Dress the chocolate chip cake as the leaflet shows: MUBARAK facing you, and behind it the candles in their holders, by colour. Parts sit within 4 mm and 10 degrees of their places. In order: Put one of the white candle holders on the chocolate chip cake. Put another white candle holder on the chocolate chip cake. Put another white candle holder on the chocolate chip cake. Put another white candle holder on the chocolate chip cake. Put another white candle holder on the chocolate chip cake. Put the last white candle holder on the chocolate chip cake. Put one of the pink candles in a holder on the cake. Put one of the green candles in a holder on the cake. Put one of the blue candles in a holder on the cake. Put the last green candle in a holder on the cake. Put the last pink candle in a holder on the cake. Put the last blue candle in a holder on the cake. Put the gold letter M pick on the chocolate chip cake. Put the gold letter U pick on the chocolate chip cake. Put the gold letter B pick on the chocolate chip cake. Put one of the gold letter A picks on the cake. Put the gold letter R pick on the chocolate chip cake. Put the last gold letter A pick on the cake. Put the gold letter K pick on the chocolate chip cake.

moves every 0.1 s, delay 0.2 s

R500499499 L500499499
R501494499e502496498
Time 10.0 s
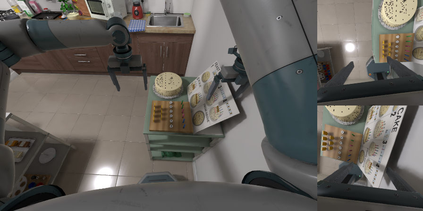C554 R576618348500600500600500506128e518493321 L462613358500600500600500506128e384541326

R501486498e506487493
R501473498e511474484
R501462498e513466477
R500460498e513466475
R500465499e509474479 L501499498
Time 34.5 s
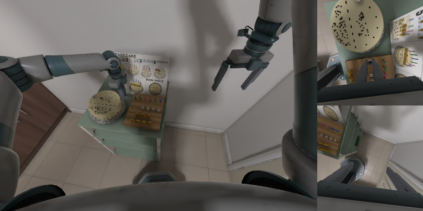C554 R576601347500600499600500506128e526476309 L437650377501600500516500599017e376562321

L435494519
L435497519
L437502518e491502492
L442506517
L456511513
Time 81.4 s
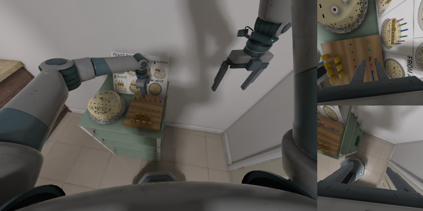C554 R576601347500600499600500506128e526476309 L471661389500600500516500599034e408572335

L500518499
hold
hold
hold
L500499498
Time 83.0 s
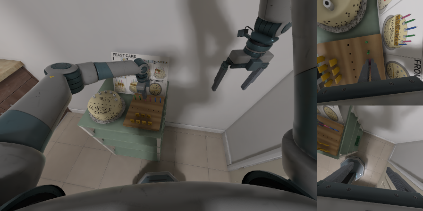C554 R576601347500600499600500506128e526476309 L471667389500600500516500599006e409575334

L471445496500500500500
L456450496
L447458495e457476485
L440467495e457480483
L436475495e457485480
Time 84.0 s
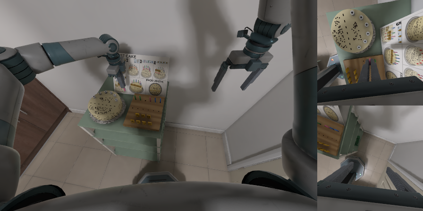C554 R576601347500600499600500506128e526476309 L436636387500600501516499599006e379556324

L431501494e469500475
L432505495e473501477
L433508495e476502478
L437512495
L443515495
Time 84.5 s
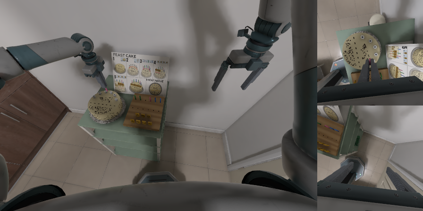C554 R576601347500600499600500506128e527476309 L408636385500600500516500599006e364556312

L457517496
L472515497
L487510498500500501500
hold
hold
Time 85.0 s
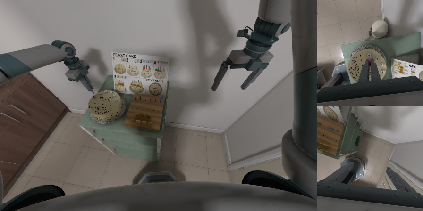C554 R577601347500600500600500506128e527476309 L386642383501600500516500599006e357559304

hold
hold
hold
L501500499
L501502498
L501504498
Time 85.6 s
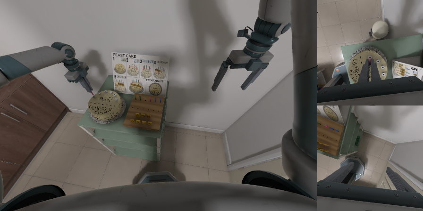C554 R577601347500600499600500506128e527476309 L384644383500600500516500599006e356560304

L501505498
L501505498
L501505499
L501505499
L501505499
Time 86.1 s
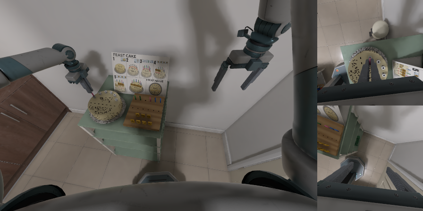C554 R577601347500600499600500506128e527476309 L384646383500600500516500599006e356561304

L501504499
L501504499
L501504499
L502505499
hold
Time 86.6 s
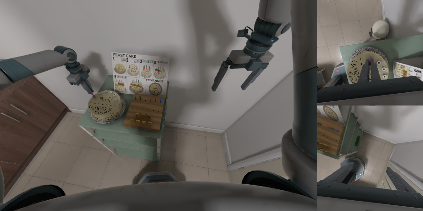C554 R577601347500600499600500506128e527476309 L384648383500600500516500599006e357562304

hold
L501500499
hold
hold
L501500498500500500522
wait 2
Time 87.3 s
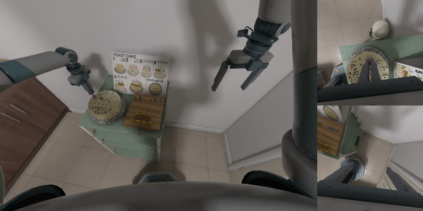C554 R576601348500600500600500506128e527476310 L384650383500600500516500599006e357563304

hold
L501496499
L501487499
L502478499
L506471500e501485502
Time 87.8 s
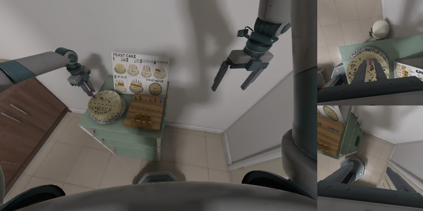C554 R577601347500600499600500506128e527476309 L384650383500600500516500599028e357563304

L515470501
L531478503
L547488505
L561499506
L566506507e531506529
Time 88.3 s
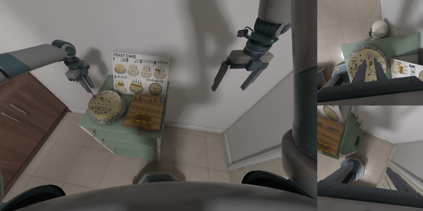C554 R577601348500600500600500506128e527476310 L388640384500600500515500599028e357558305

L569511507e536507532
L569514507e538508531
L568517506e541511531
L567519506e543515529
L567522507e546517528
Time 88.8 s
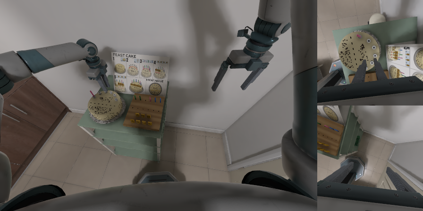C554 R576601347500600499600500506128e526476309 L414643387500600500516500599028e369559316

L566524507e547516526
L561527506
L554528505
L540526504
L526522502
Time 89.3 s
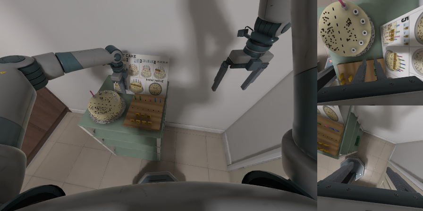C554 R576601347500600499600500506128e526476309 L441652390500600499515501599028e387565328

L512513500
hold
hold
hold
hold
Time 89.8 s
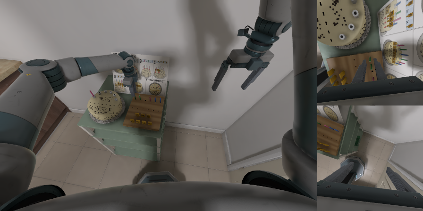C554 R576601347500600499600500506128e526476309 L452661392499600500515500599028e396570331

L500508499
L500518499
L500524499
L500522499
L500514499
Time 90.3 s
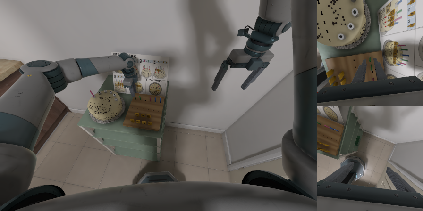C554 R576601347500600499600500506128e526476309 L452663392500600500516500599028e397572331

hold
hold
hold
L500499499501500500472
hold
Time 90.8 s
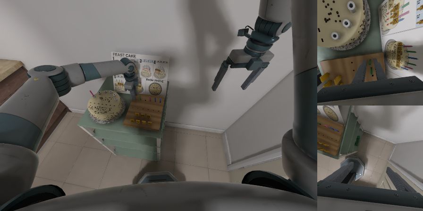C554 R576601347500600499600500506128e526476309 L452669392500600500516500599028e398576331

hold
L500499499500500500500
L500498499
L501490499
L500479498e499488502
L495467498e493481501
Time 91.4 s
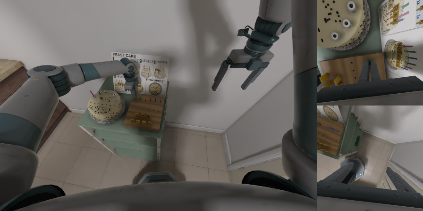C554 R576601347500600499600500506128e526476309 L452669392500600500516500599006e398576331

L487460498e486475499
L470457499
L455457499
L443461499
L437465498
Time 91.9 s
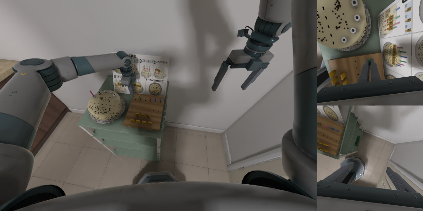C554 R576601347500600499600500506128e526476309 L448657392500600501516499599006e392568330

L434470498e463484479
L432473498e465485478
L431478498e468487478
L431481498e471490479
L432490498
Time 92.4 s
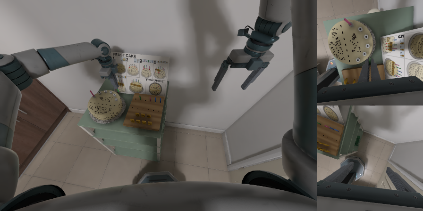C554 R576601347500600499600500506128e526476309 L422643391500600501516499599006e376560321

L437498498
L453507498
L470513499
L487512499
hold
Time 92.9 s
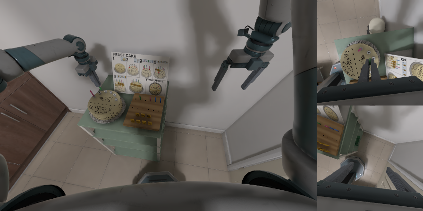C554 R576600347500600499600500506128e526476309 L395640391500600500516500599006e364558312

hold
hold
hold
hold
L500500499
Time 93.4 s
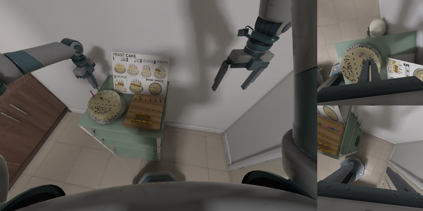C554 R576601347500600499600500506128e526476309 L392643391500600500516500599006e363560311

L500502499
L500504499
L501505499
L501505499
L501505499
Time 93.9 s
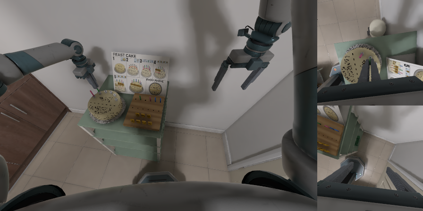C554 R576600347500600499600500506128e526476309 L391644391500600500516500599006e364560311

L501504499
L501505499
L502505499
L501505499
L501504499
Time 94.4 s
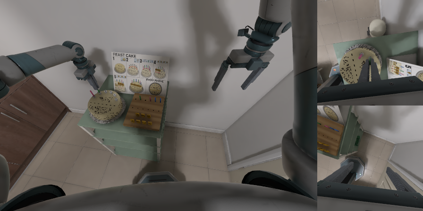C554 R576600347500600499600500506128e526476309 L391646391500600500516500599006e364562311

L501504499
L501503499
hold
hold
L501500498500500500522
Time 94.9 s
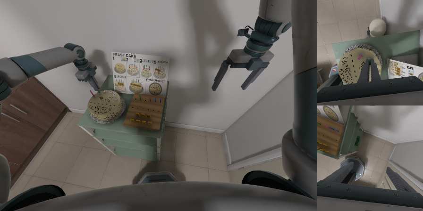C554 R576600347500600499600500506128e526476309 L391649391500600500516500599006e364563312

hold
hold
L501499499
L502493499
L502483499
L505473499e501486502
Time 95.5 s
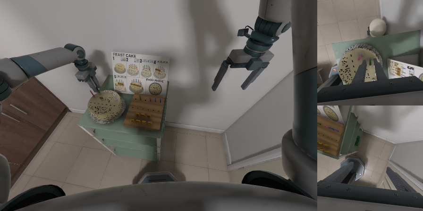C554 R576601347500600499600500506128e526476309 L391649391500600500516500599028e364563311

L510469498e503484505
L523474497e507486508
L541482496
L558492495
L568498495
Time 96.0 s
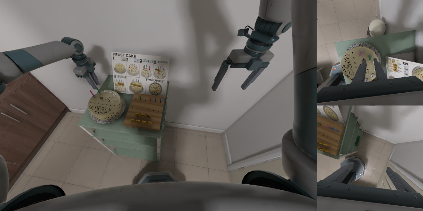C554 R577600347500600499600500506128e526476309 L394641391500600501516499599028e364558312

L572503495e530503523
L573507495e535504526
L573509495
L573511494
L572511494
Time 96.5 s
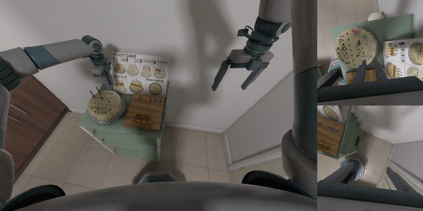C554 R576601347500600500600500506128e526476309 L420640390500600500516500599028e373558319

L572512494e544510523
L572514494e547511522
L571515495e550511521
L571517495e554514520
L571519495e557517518
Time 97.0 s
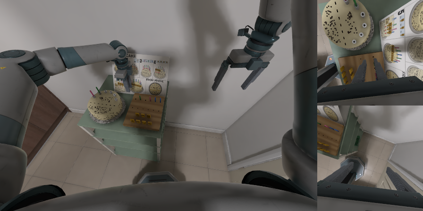C554 R576600347500600500600500506128e526476309 L450645388500600500516500599028e390561329

L569521494e557518515
L565523495e557519512
L554524495e549517508
L539523496e538517504
L523517497
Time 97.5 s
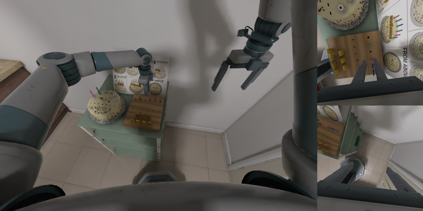C554 R576601347500600499600500506128e526476309 L479654386500600500516500599028e412568337

L511509498
hold
hold
hold
hold
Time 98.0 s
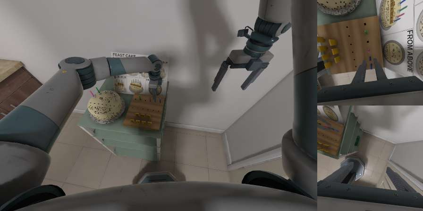C554 R576601347500600499600500506128e526476309 L490661386500600500516500599028e422572338

hold
L499499499
L498499499
hold
hold
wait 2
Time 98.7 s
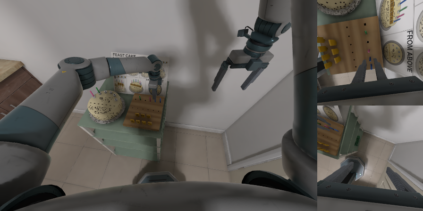C554 R576601347500600499600500506128e526476309 L489661386500600500516500599028e422572338

L499508499
L499517499
L499524499
L500523499
L500515499
hold
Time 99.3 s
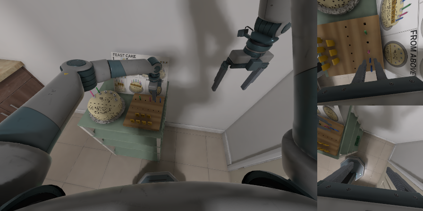C554 R576601347500600499600500506128e526476309 L489666386500600500516500599028e423575337

hold
hold
L500499499500500500472
hold
hold
